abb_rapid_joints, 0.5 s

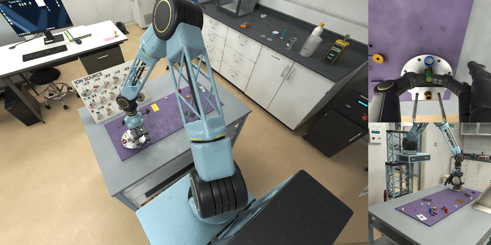R joints 23 49 33 114 -41 32 -140, 630 56 55, -6 7 -100, -100 4 7, 6, tips 0 -17 157, 30 98 175, 0 12 159, -30 95 176. Torso joints 630. Base. Camera 1 159 913, 49 -36 -80, -59 -81 0
MoveAbsJ [23.1,49.5,33.3,114.4,-41.2,31.9,-139.6], vmax, fine, tool0;
g_MoveTo 6.1;
Set_thumb [0.0,-17.5,157.1];
Set_index [30.3,98.2,175.2];
Set_middle [0.0,11.9,159.2];
Set_ring [-30.3,94.7,176.1];
Set_torso [629.8];
Set_base [0.0,0.0,0.0];

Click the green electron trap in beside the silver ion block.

MoveAbsJ [22.2,49.9,32.8,114.3,-41.7,31.5,-139.1], vmax, fine, tool0;
g_MoveTo 0.0;
Set_thumb [0.0,-6.8,151.7];
Set_index [30.3,97.8,175.4];
Set_middle [0.0,-4.5,148.9];
Set_ring [-30.3,94.5,176.2];
